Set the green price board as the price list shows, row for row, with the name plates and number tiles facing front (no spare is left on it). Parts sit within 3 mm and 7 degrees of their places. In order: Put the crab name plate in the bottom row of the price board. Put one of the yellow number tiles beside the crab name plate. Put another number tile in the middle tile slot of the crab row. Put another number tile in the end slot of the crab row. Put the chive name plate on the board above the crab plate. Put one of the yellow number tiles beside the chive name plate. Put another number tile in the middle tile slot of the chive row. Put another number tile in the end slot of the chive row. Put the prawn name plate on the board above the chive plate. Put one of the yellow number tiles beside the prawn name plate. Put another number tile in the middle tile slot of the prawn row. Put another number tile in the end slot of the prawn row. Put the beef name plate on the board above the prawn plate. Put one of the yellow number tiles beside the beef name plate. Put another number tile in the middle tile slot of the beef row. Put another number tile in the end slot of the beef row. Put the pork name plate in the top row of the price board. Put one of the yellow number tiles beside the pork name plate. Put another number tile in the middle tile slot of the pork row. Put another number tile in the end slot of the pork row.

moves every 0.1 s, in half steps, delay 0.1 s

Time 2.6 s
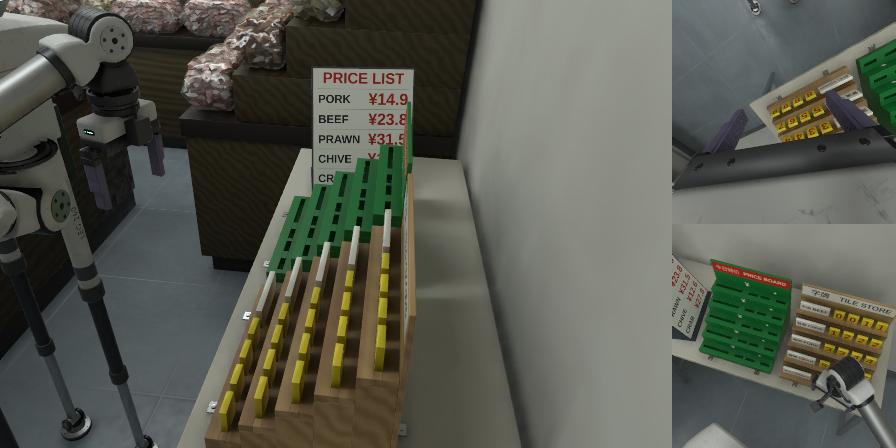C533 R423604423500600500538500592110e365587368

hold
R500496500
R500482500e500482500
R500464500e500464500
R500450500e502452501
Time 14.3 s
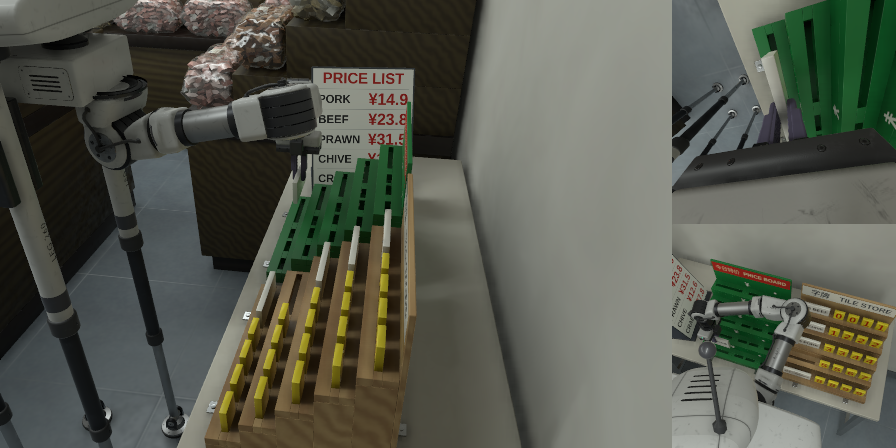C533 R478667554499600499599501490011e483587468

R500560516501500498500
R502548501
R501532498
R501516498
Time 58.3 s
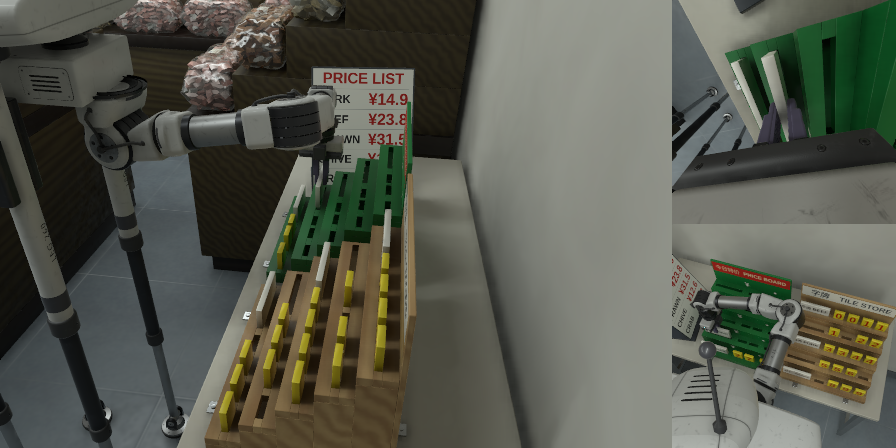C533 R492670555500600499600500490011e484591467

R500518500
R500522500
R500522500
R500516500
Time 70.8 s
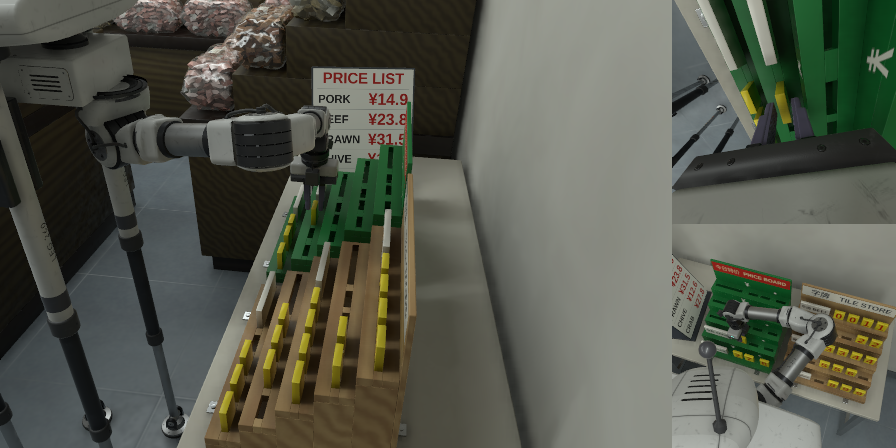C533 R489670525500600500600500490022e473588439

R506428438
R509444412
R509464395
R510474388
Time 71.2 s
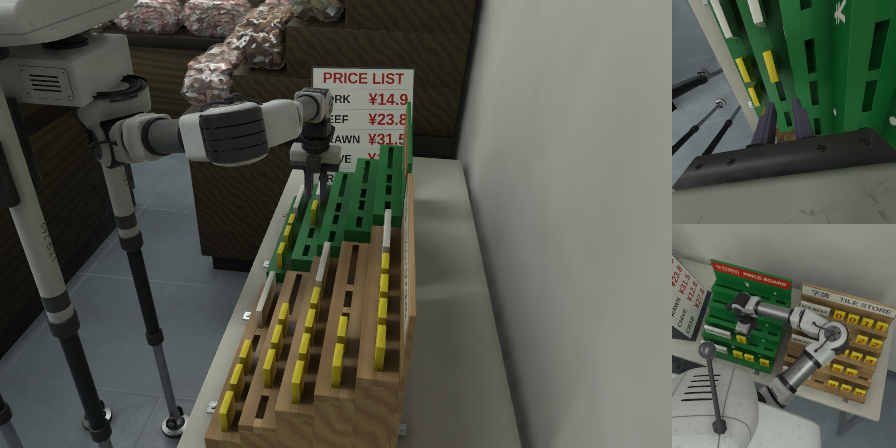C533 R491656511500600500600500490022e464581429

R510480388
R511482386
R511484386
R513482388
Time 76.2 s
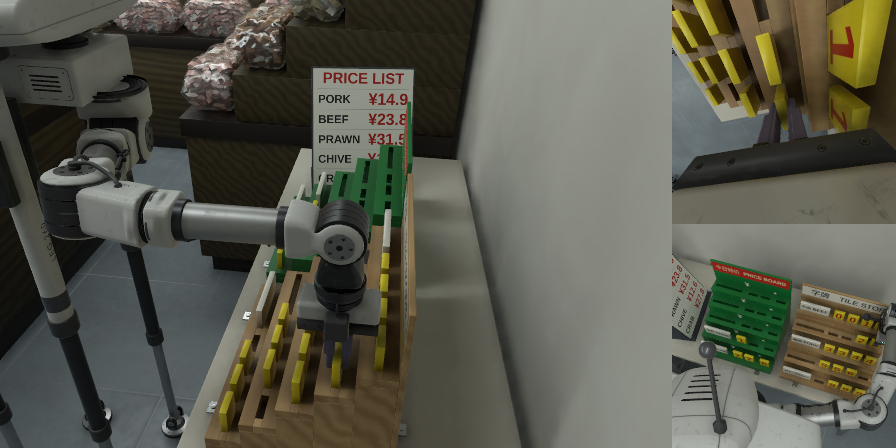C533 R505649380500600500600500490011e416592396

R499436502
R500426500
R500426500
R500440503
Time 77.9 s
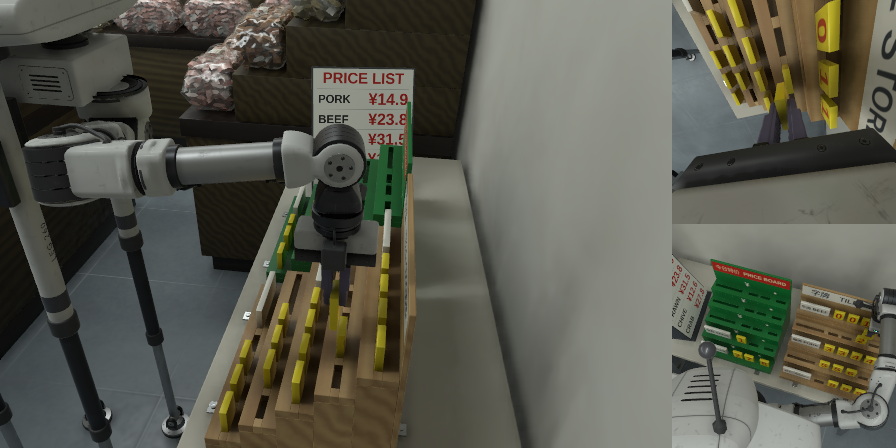C533 R503632394500600500600500490011e413582398

R486520614
R486520614
R486520617
R486522617
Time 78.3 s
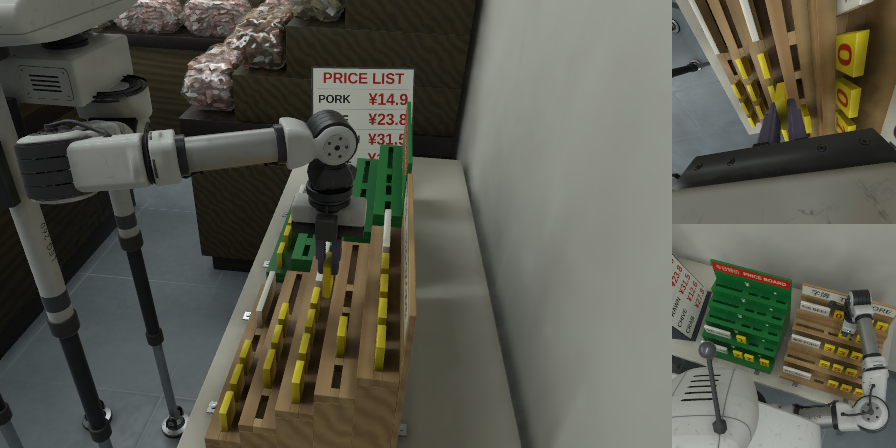C533 R500635418500600500600500490011e412581398

R486520614
R486520614
R486520614
R485520616
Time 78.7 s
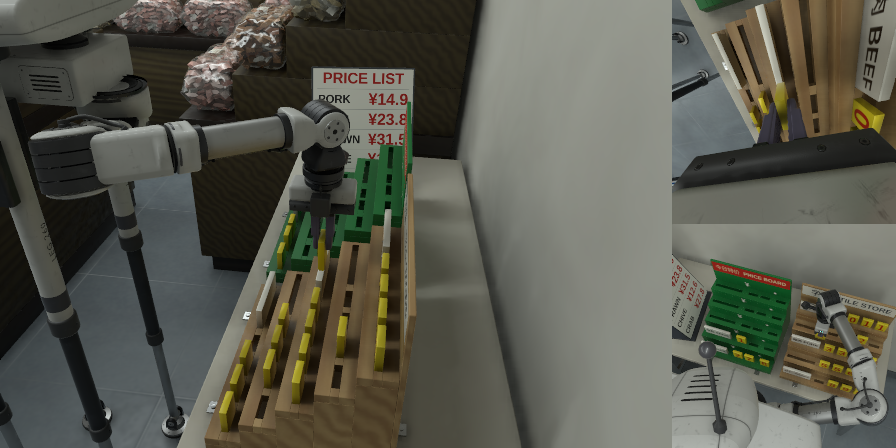C533 R497639441500600500600500490011e417579399

R487520615
R487520615
R486520614
R485520616
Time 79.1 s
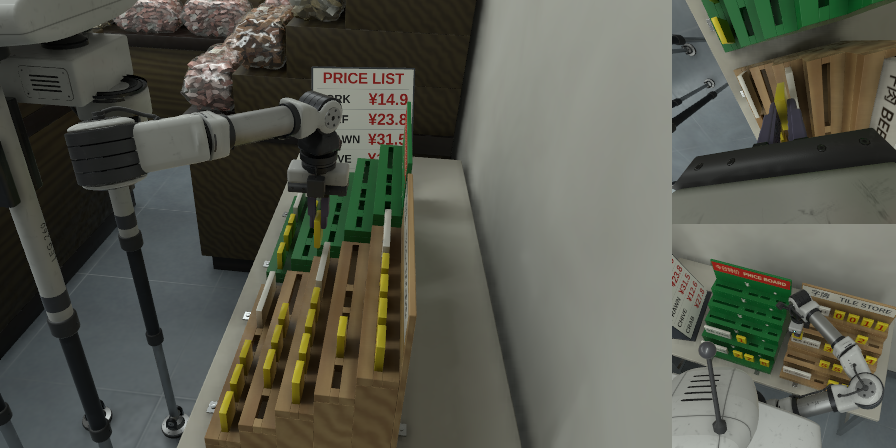C533 R494644468500600500600500490011e431577405

R485520616e583520538
R485520616e587530541
R486524614
R488530611
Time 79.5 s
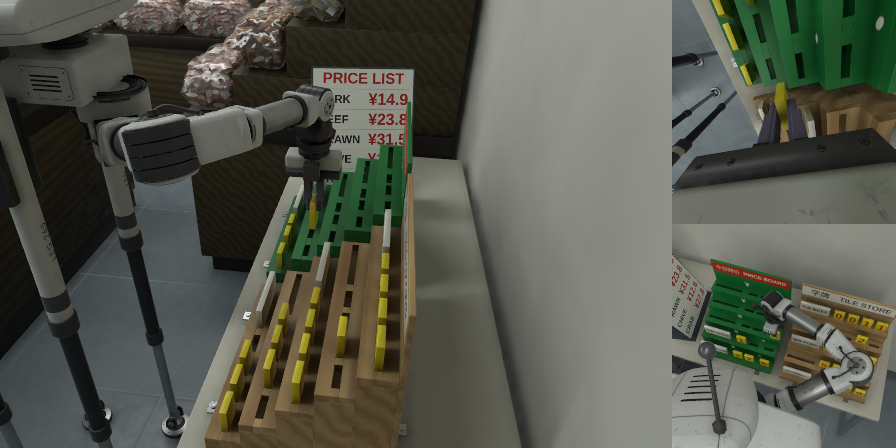C533 R491648488500600500600500490011e444580411

R489544601
R491558582
R494566549
R498566519
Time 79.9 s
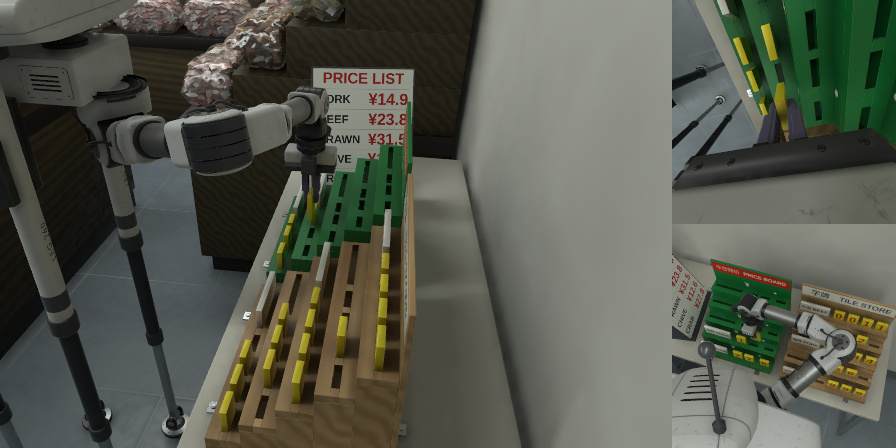C533 R488656508500600499600500490011e460582424

R500552500
R500534497
R500516500
R500508500
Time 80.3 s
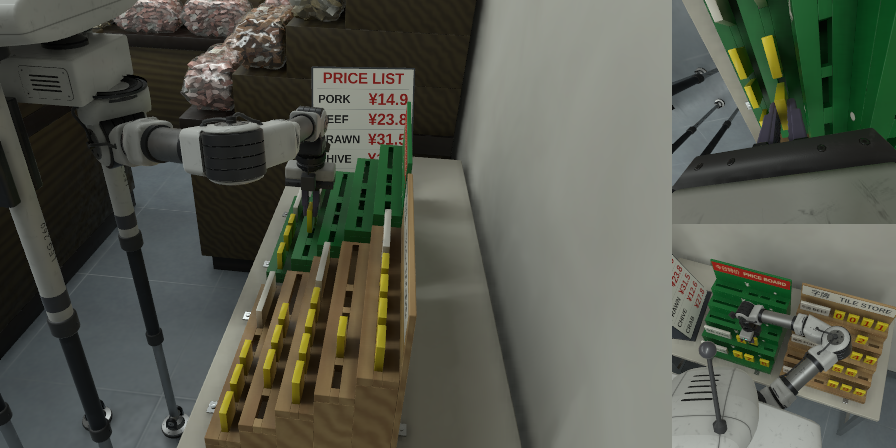C533 R488667511500600500600500490011e463587426

hold
hold
hold
R502504501
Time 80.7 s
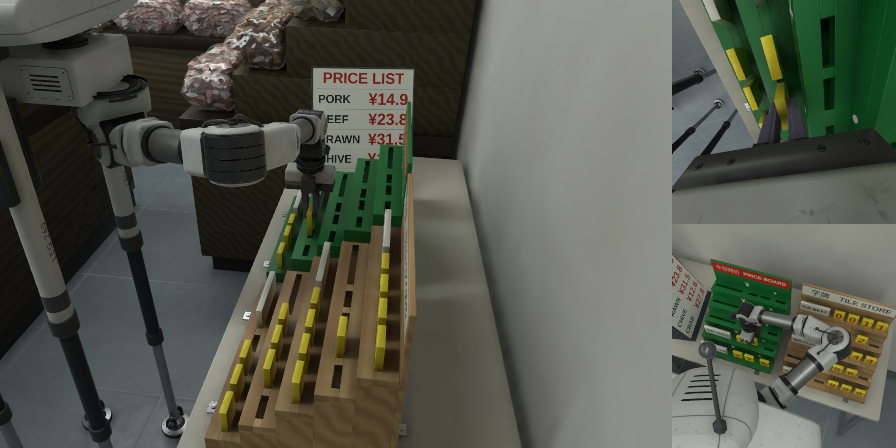C533 R488668511500600500600500490011e464588426

R502510501
R502518501
R500522500
R500524500
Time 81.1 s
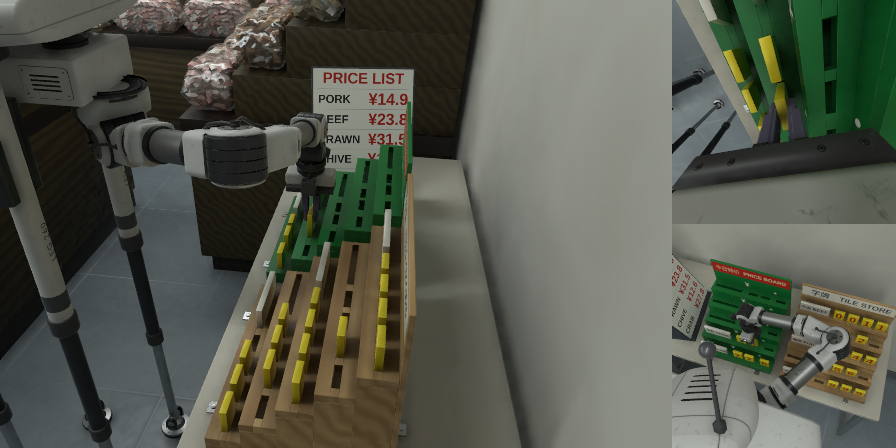C533 R488671511500600500600500490011e465590426

R500522500
R501514498
hold
hold
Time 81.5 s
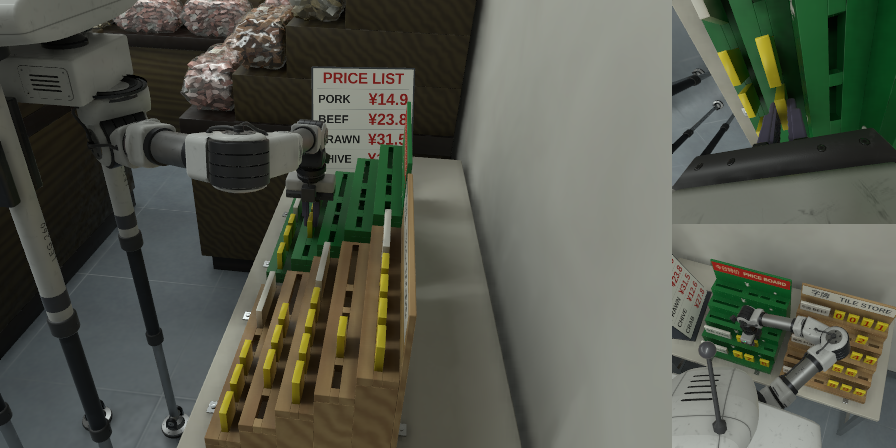C533 R488674511500600500600500490011e465591427

R500504500500500500511
hold
hold
hold
R500486500
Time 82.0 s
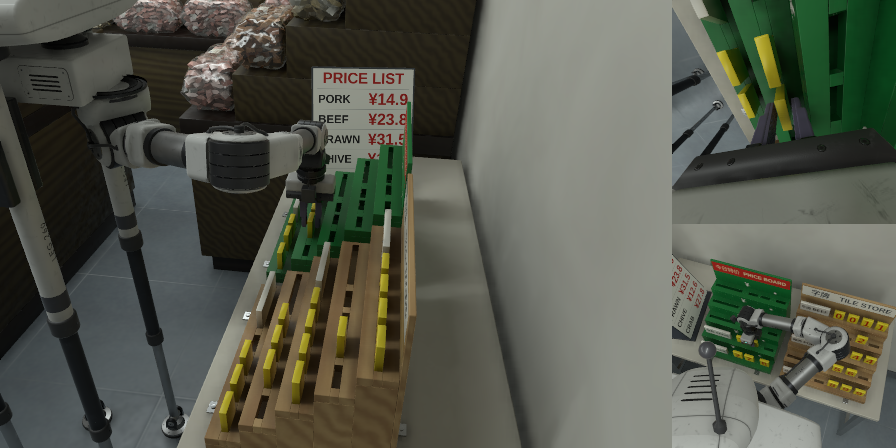C533 R488675511500600500600500490022e465591427

R500462500
R498438486
R496426463
R491436434
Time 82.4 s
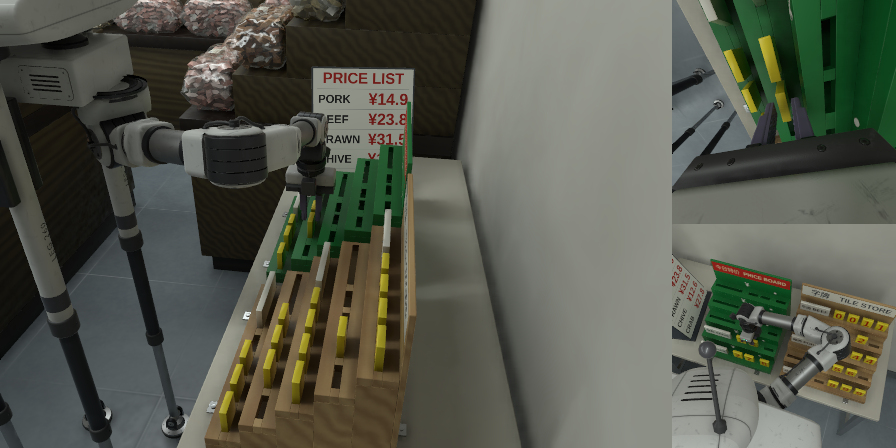C533 R488668510500600500600500490022e463588425

R490458407
R488482390
R489494386
R489498386499500502500
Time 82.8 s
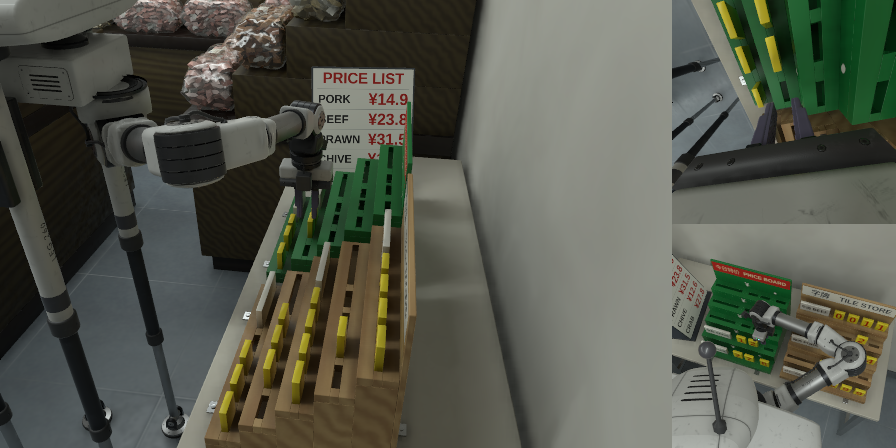C533 R486658493501600500600499490022e448583413

R490500384
R487500385
R487500385
R487500385
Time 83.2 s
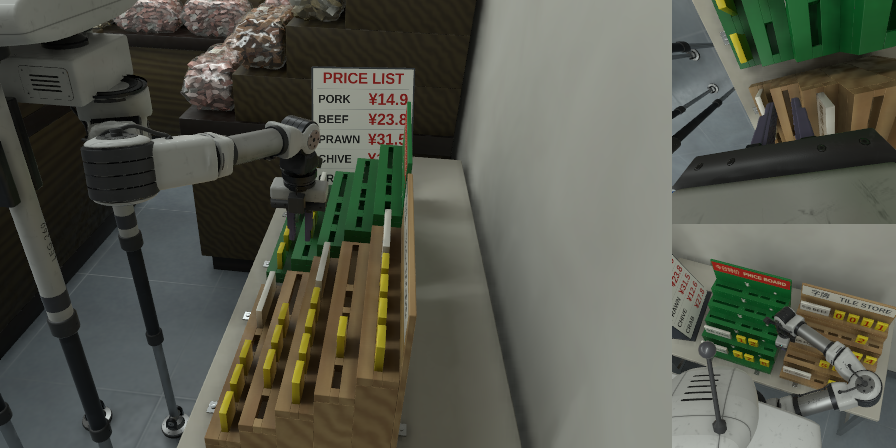C533 R484658470500600500600500490022e427584401

R489500386
R489500386
R489500386
R488500383e428514491
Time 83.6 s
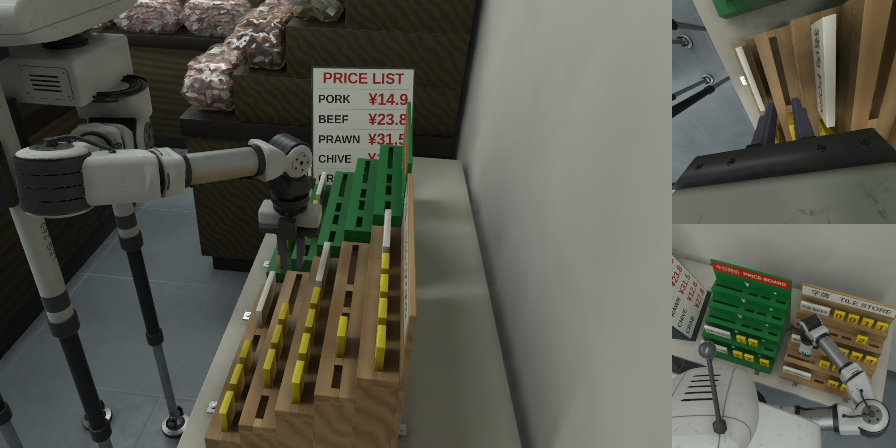C533 R482658447500600500600500490022e408585396

R487500385e435514495
R489500386e444514496
R489500386
R489502389
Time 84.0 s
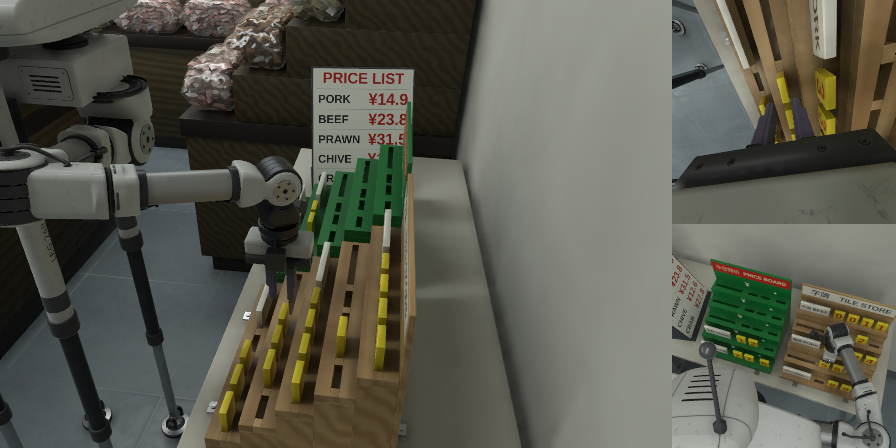C533 R479658420500600501600500490022e392589394

R488506393
R490516410
R493528435
R497536465
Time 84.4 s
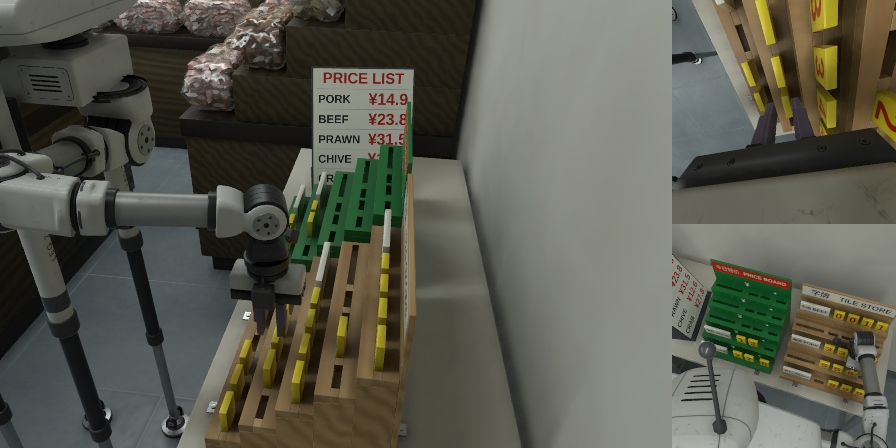C533 R477661400500600501600500490022e387592394

R498534486
R500524497
hold
R502504501
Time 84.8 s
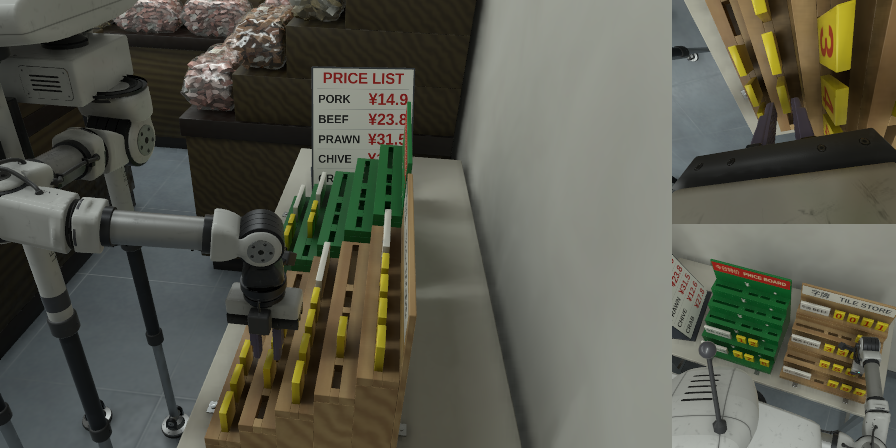C533 R477666397500600500600500490022e387594394

hold
hold
hold
R500508503
R501518506
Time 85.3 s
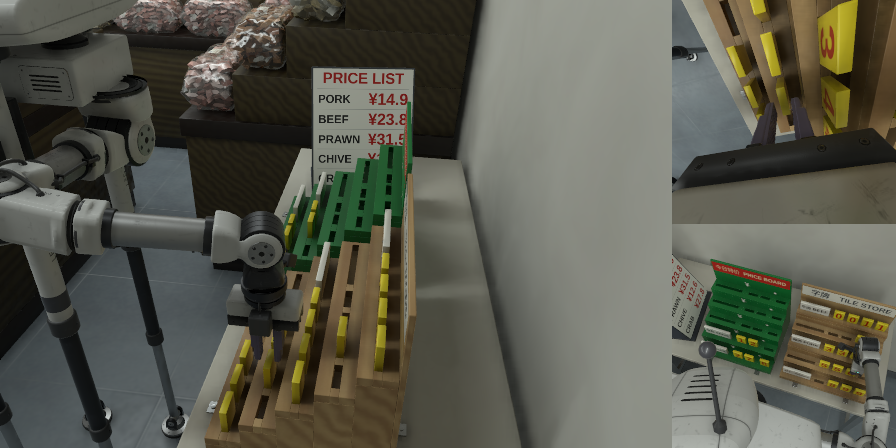C533 R477667398500600500600500490022e387595394

R502530504
R500532500
R498528499
R500520500
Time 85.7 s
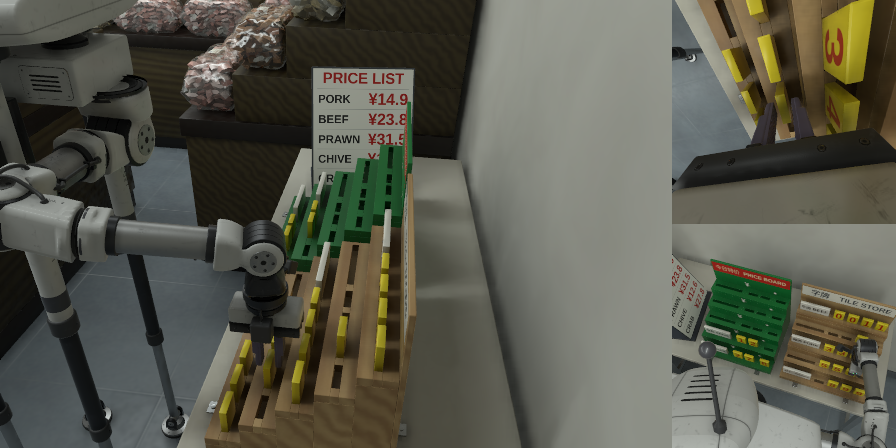C533 R477672398500600500600500490022e388597393

hold
hold
hold
R498500499499500502478
hold
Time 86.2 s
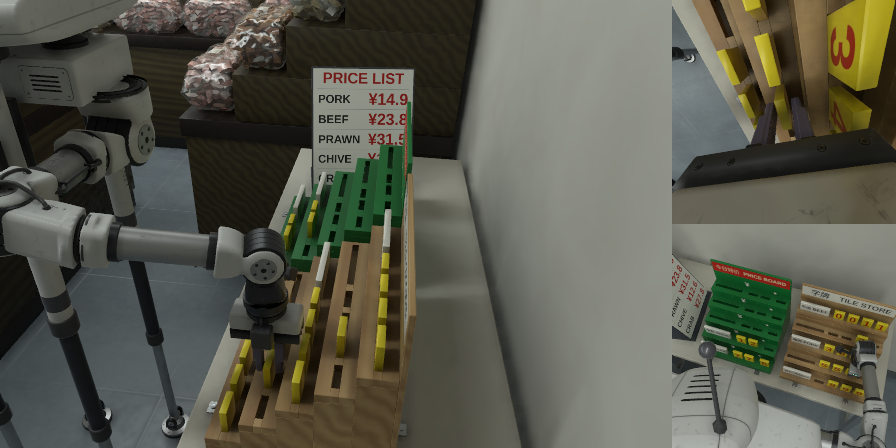C533 R477674398500600500600500490022e388598393

hold
hold
hold
hold
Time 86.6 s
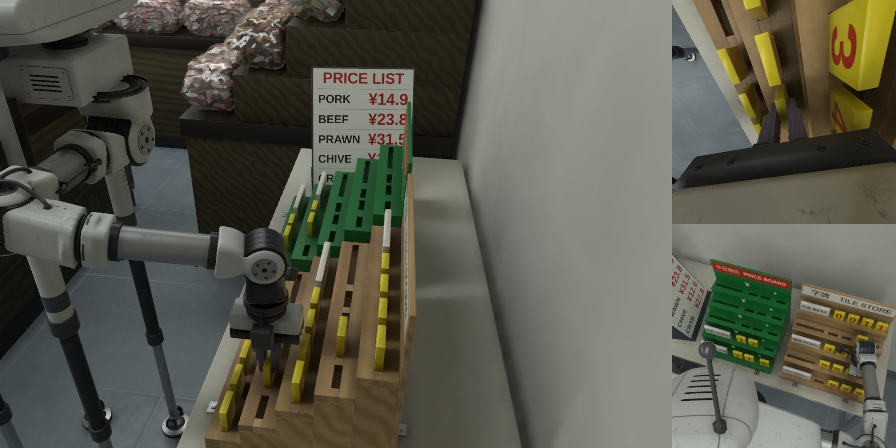C533 R477674398500600500600500490011e388598393

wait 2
R502488501
R502472501
R502450501
R499434502
R499426502
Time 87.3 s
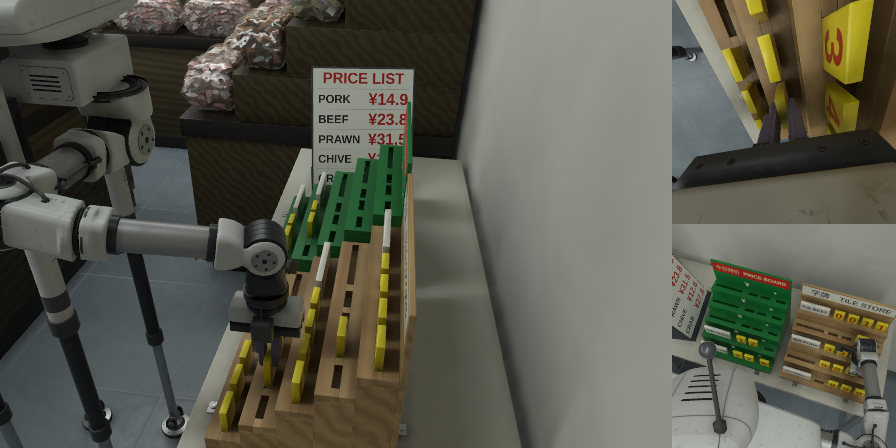C533 R477667398500600500600500490011e388593394

R499426502
R502442501
R502460501501500498500
R500482500
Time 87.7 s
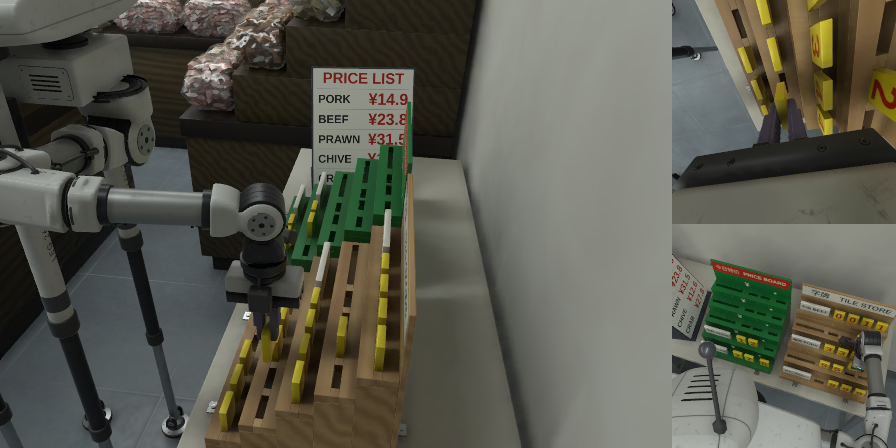C533 R477655398500600500600500490011e387588395

hold
R500500500
hold
hold
R503498522
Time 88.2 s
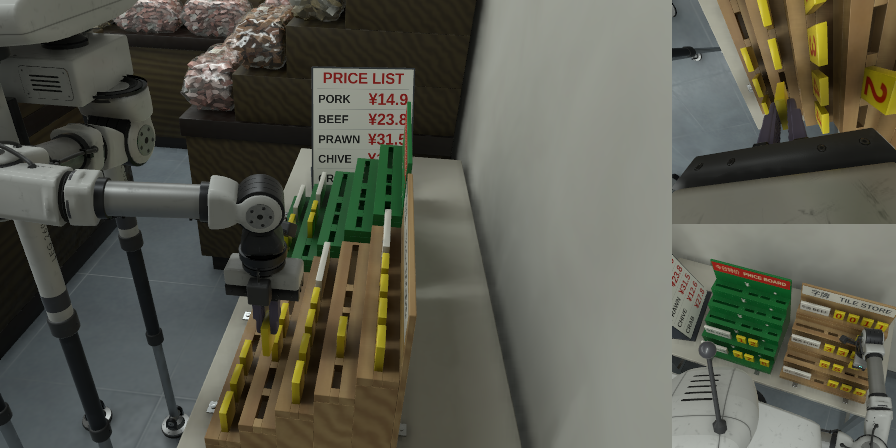C533 R477652398500600500600500490011e386587395

R505496548
R509494579
R510494597
R511498608
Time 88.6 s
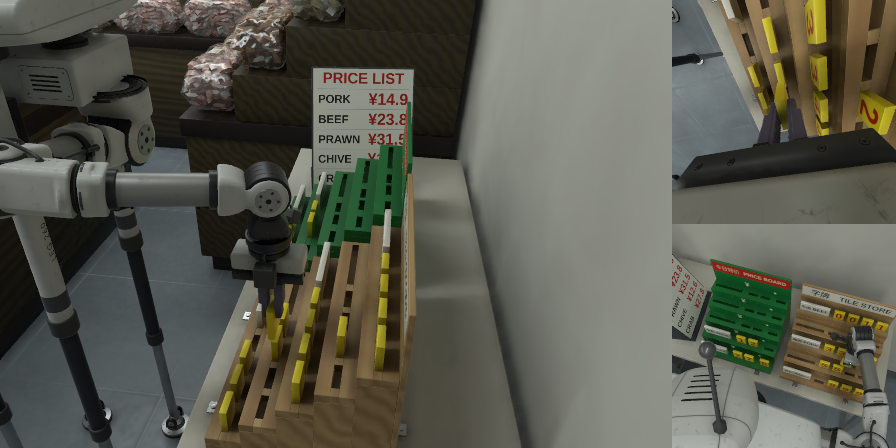C533 R478651412500600500600500490011e389585395

R513500612
R511502614
R511502614
R511500614
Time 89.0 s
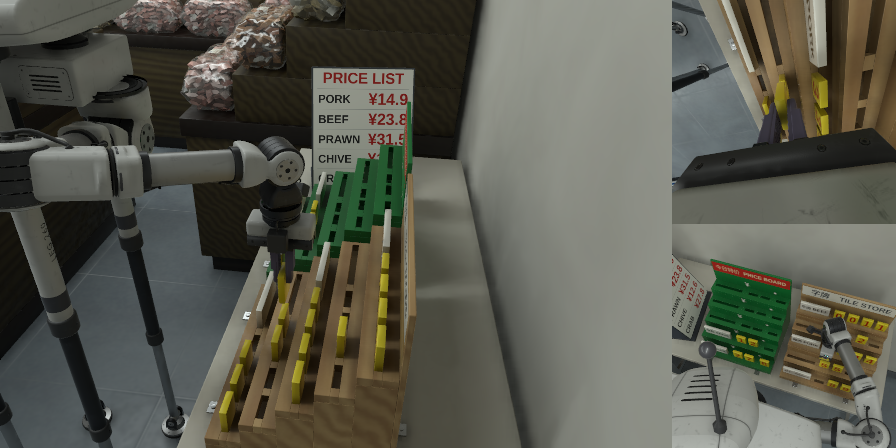C533 R481652435500600499600500490011e400582396

R511500614
R511500614
R513502612
R513500612
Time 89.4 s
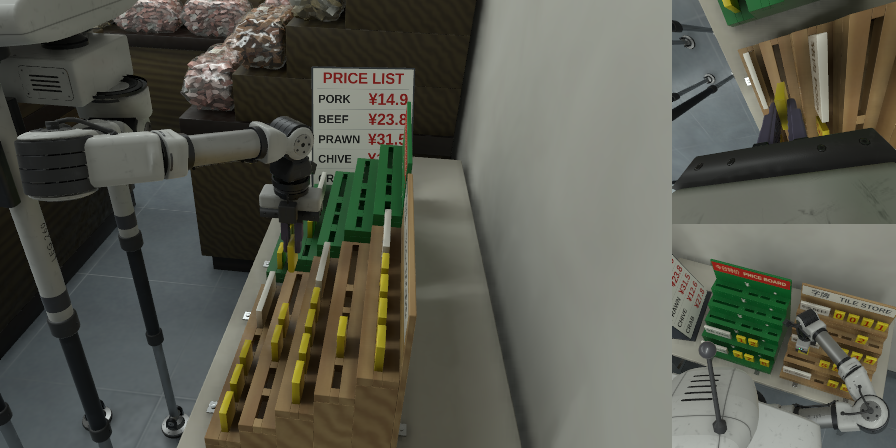C533 R483651455500600499600500490011e411580398

R511502614
R511504614
R511512611
R511530598
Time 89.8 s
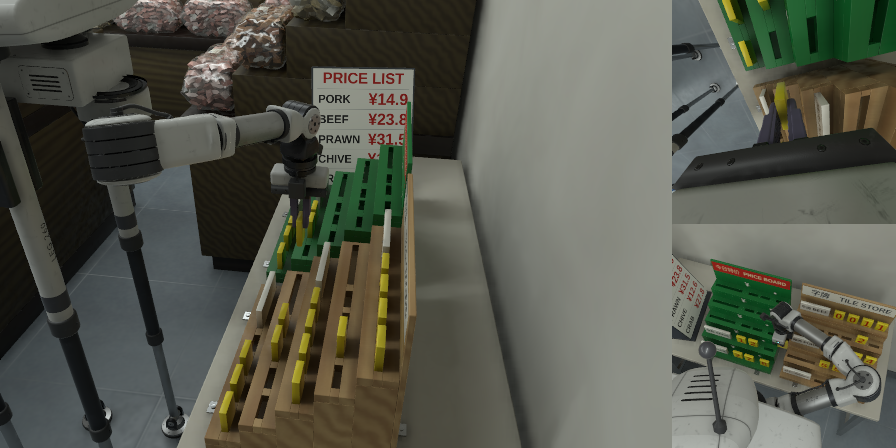C533 R485653481500600499600500490011e436577407

R509548579
R505558548
R502560517
R502548501
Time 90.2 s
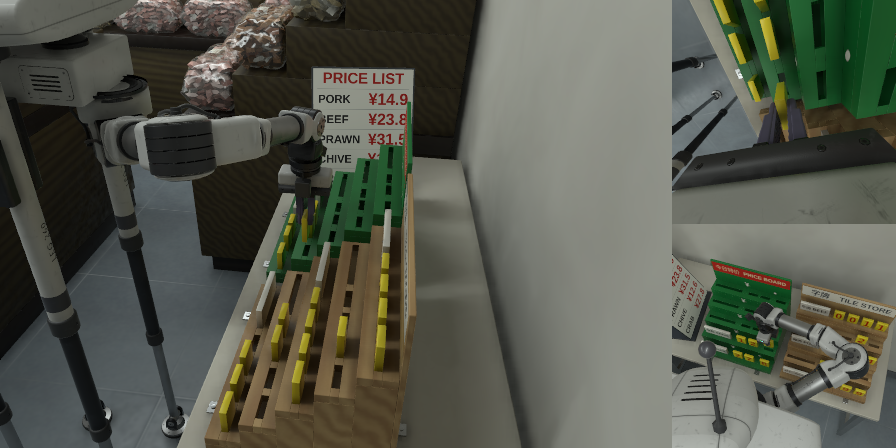C533 R486662492500600499600500490011e447580413

R498534499
R500516500
R500508500
hold
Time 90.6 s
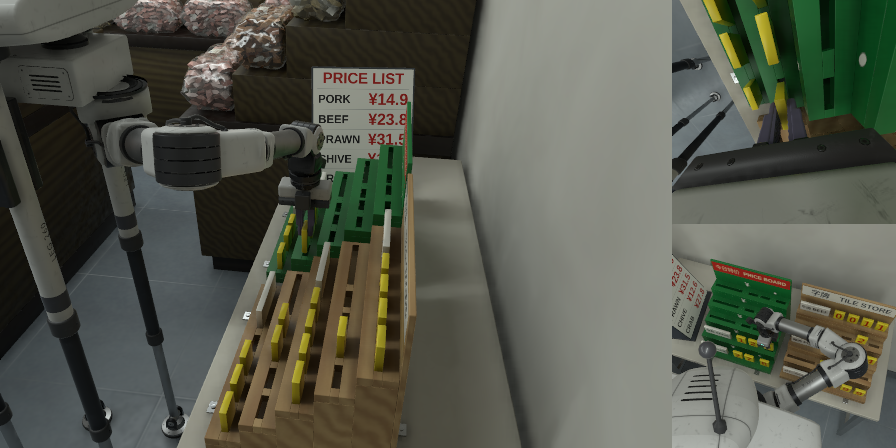C533 R486668492500600500600500490011e449583413

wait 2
R500502500
R502508501
R502516501
R502522501
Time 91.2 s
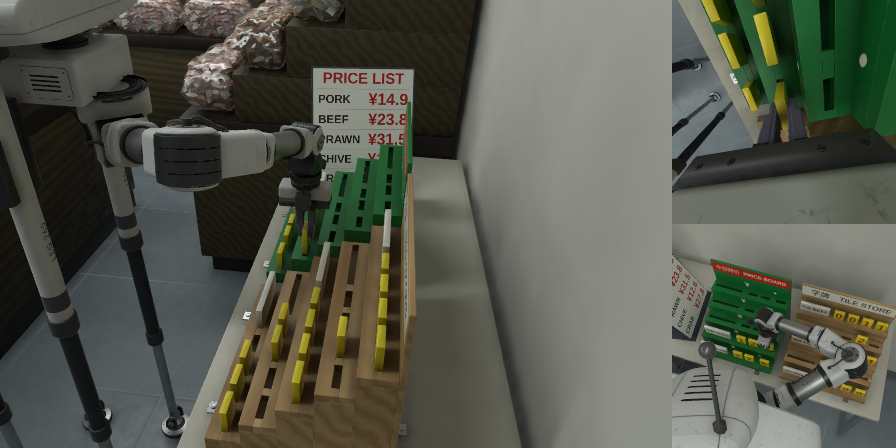C533 R486669492500600500600500490011e450585414

R500524500
R500522500
R500514500
hold
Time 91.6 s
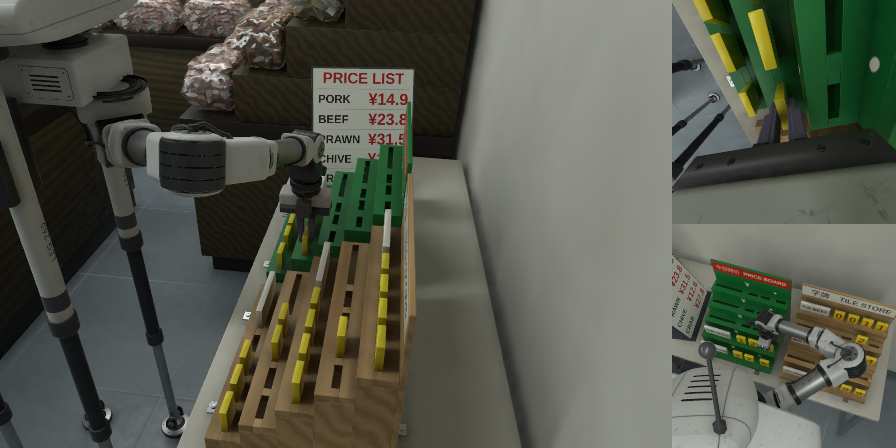C533 R486674493500600500600500490011e451586414

hold
R500502500500500500511
hold
hold
hold
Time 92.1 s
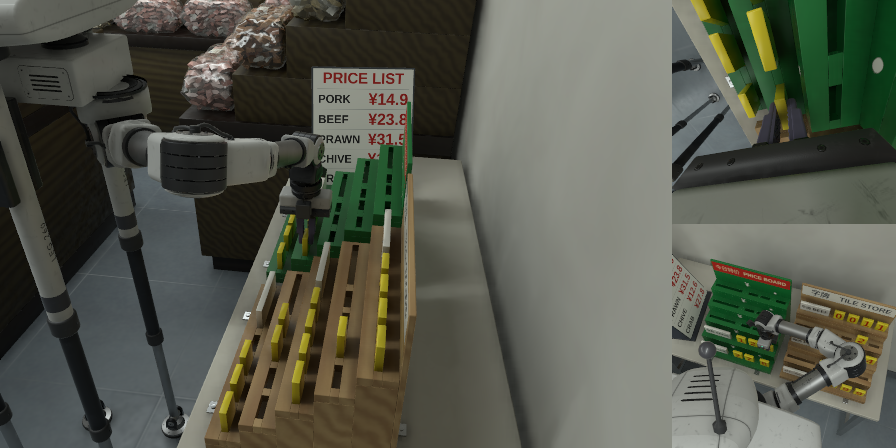C533 R486674493500600500600500490019e451587414

R500500500
hold
R500486500
R500464500
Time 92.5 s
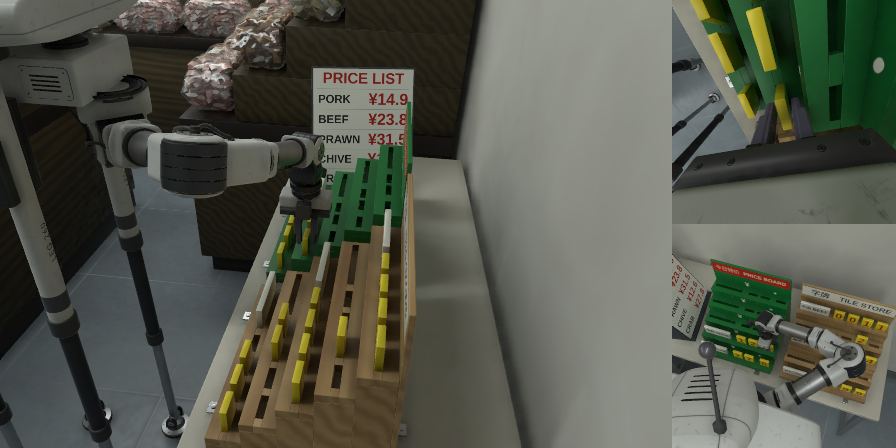C533 R486673493500600500600500490022e451586414

R493444489
R482436468
R469452439
R459484416
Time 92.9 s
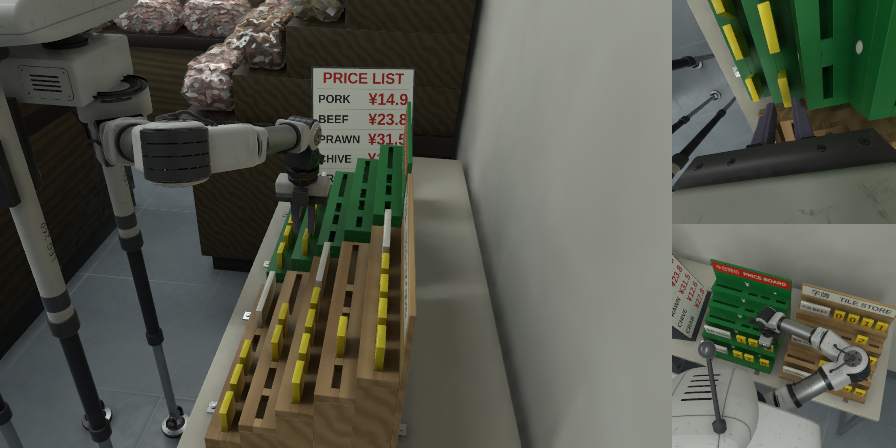C533 R484663488500600500600500490022e446581412

R451512405e392510442
R450526402
R452532406
R454534410
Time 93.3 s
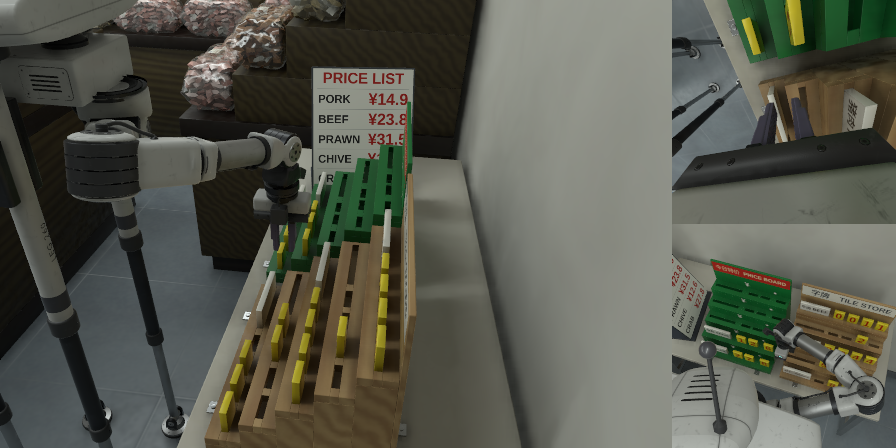C533 R475665469500600500600500490022e424582401

R462538426
R475544452
R487544474
R496536489499500502500
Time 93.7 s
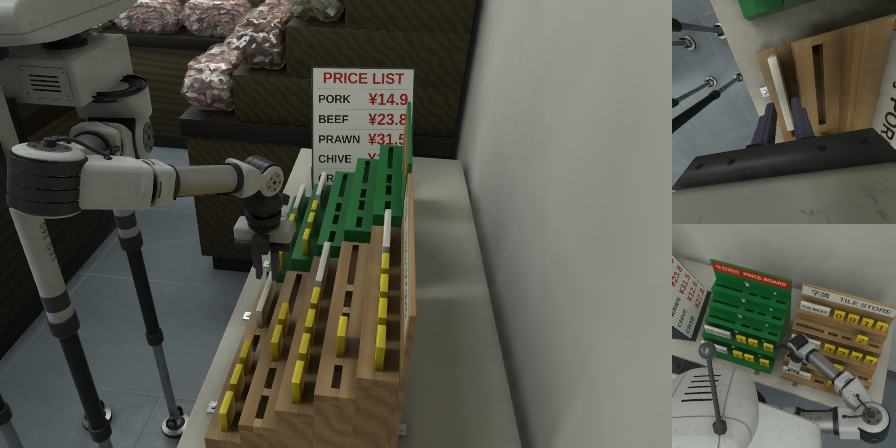C533 R468673457500600500600500490022e407585396

R500522497
R500512500
hold
hold
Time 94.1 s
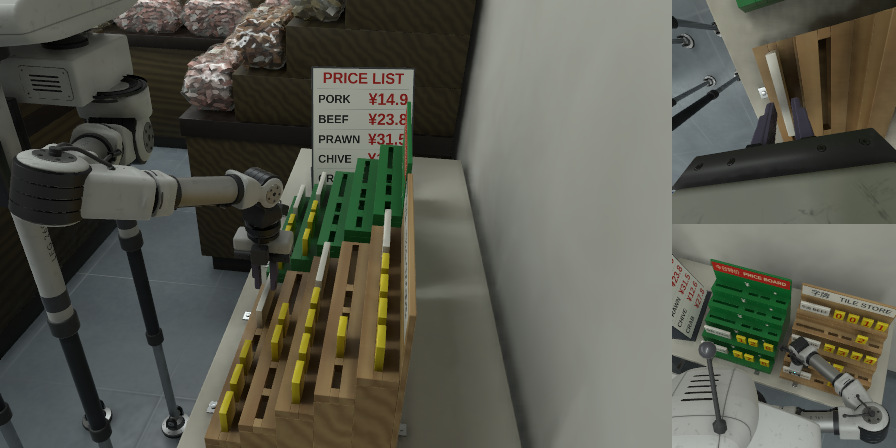C533 R468678456500600500600500490022e408588395

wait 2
R500508500
R499518502
R499530502
R500534500
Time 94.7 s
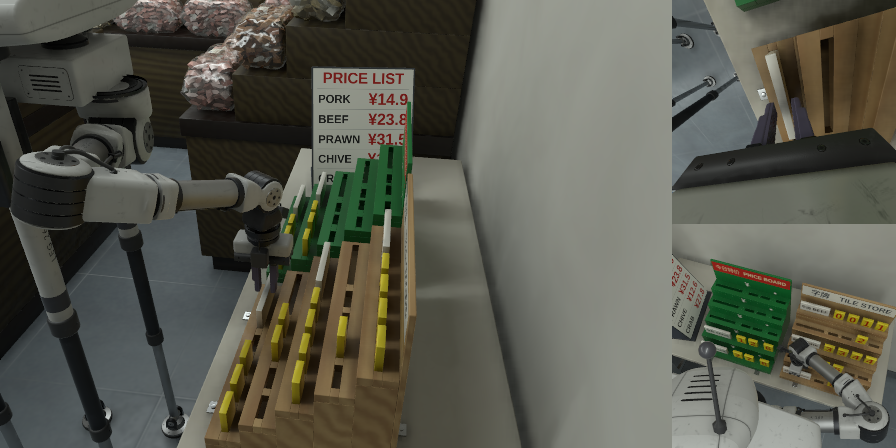C533 R468680456500600500600500490022e408589395

R498530499
R500520500
hold
R500502500
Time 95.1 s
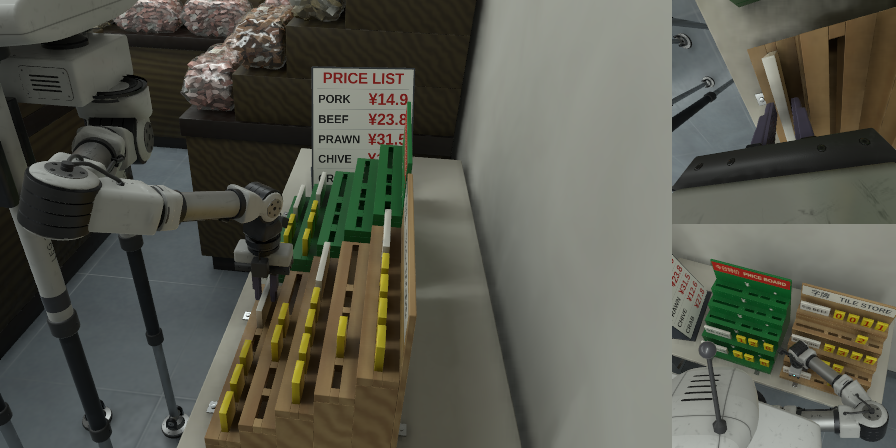C533 R467685456500600500600500490022e410592395

hold
R500500500500500500478
hold
R500500500
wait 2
